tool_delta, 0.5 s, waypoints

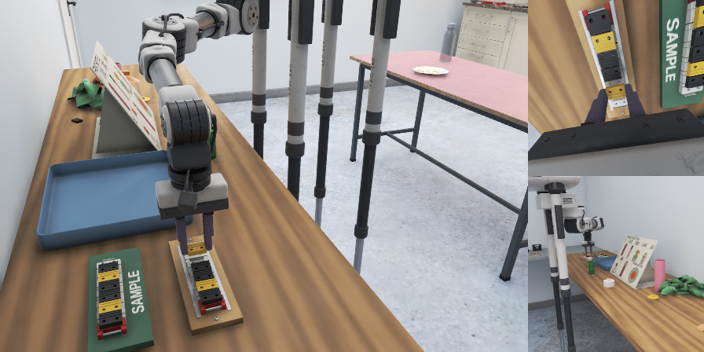R -117 443 624, 0 100 0, -94 0 -33, 31. Base. Camera 501, 0 44 90, 100 0 0

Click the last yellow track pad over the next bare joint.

R503499517500500502469 B500500500
